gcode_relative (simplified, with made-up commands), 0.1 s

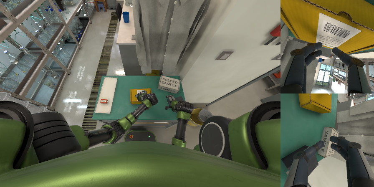R 424 -246 178, 79 22 -57, 55 16 82, 16, tips 0 -17 146, 12 15 146, -12 16 147. L 515 -7 108, 69 7 -72, -26 95 -16, 26, tips 0 22 146, 12 -21 147, -12 -21 146. Base. Head 0 63. Camera 97 -2 931, 45 0 -89, 0 -100 0

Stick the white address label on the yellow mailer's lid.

T1 G91 G1 X-0.6 Y0.1 Z0.3 A0.0 B0.0 C0.0 S15.6
T2 G91 G1 X-2.0 Y-0.2 Z-9.7 A0.0 B0.0 C0.0 S26.2
